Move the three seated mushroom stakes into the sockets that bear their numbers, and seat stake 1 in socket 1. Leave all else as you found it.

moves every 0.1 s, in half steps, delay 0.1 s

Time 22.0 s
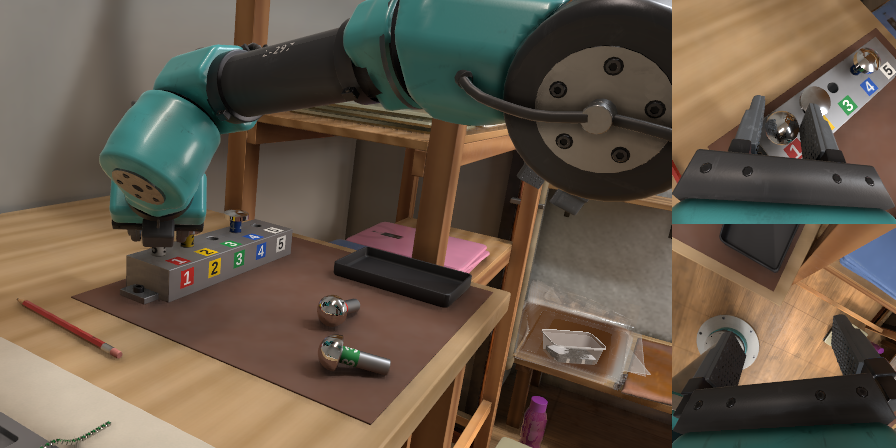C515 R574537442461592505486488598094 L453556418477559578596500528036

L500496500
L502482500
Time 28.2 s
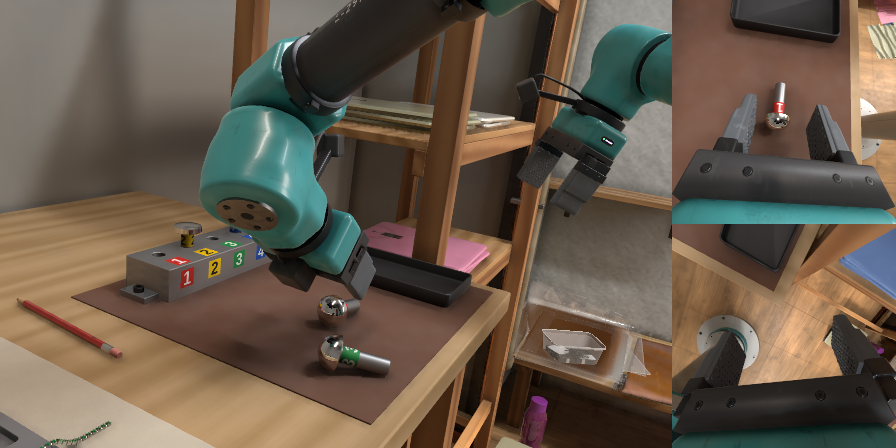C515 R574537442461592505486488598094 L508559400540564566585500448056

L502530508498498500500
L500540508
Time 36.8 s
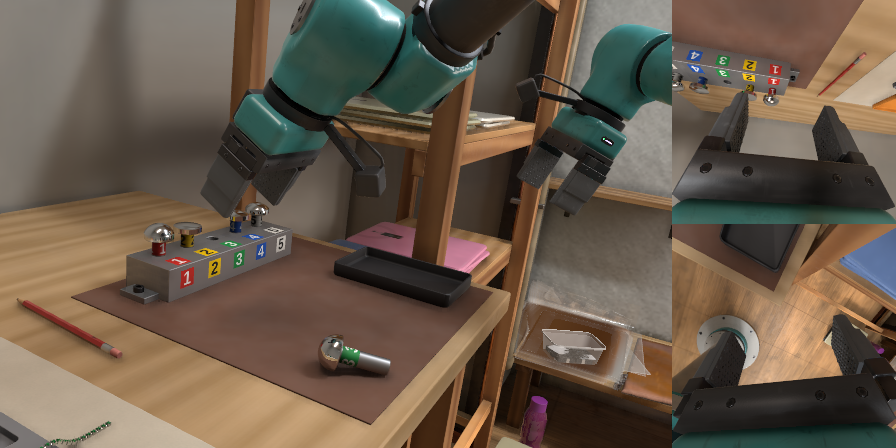C515 R574537442461592505486488598094 L481539396457587525451501413070

hold
L500500500
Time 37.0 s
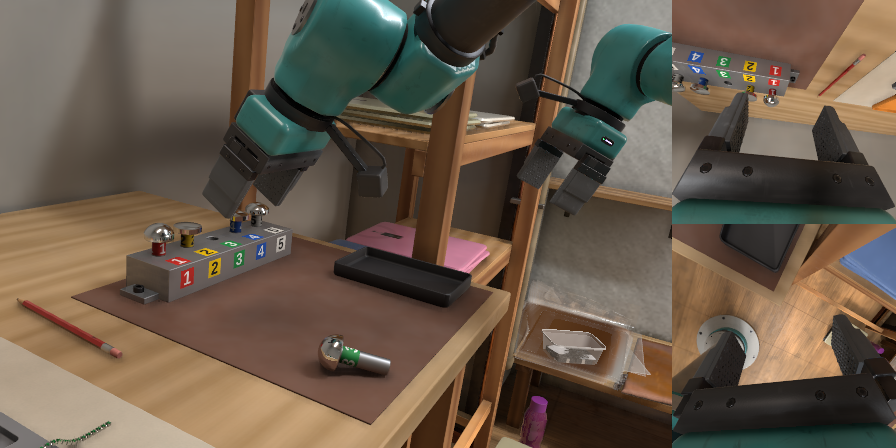C515 R574537442461592505486488598094 L481540396457587525451501413070

hold
hold
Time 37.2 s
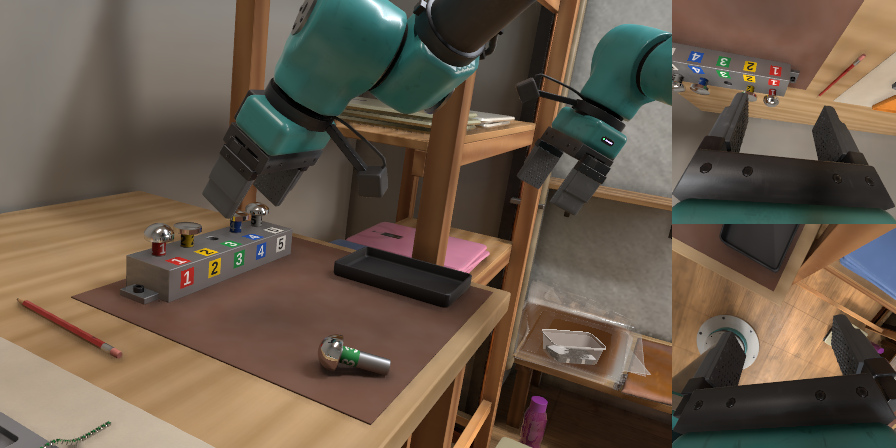C515 R574537442461592505486488598094 L481540396457587524451501413070

hold
hold
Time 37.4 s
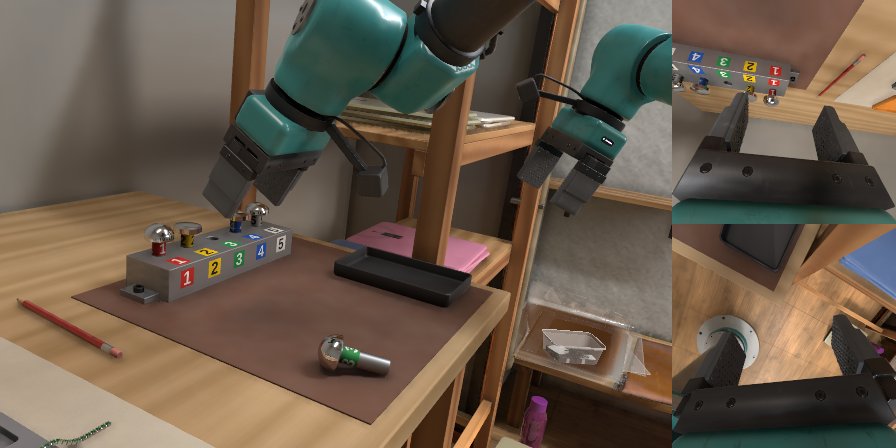C515 R574537442461592505486488598094 L481540396457587524451501413070

hold
hold
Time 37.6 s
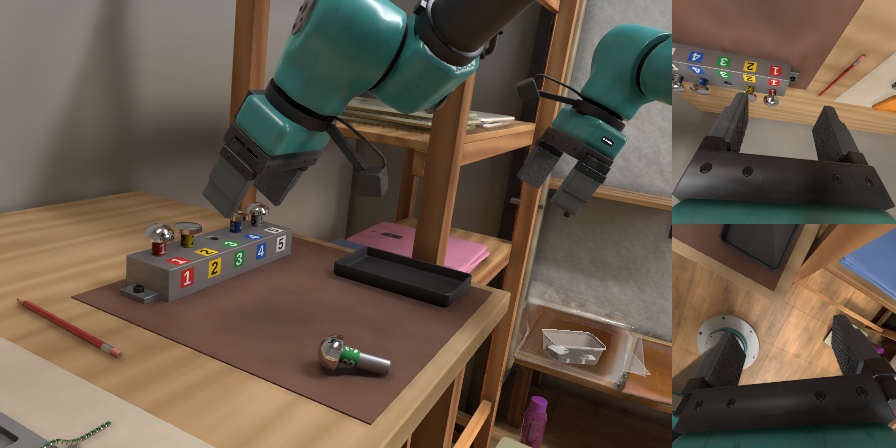C515 R574537442461592505486488598094 L481540396457587524451501413070

done
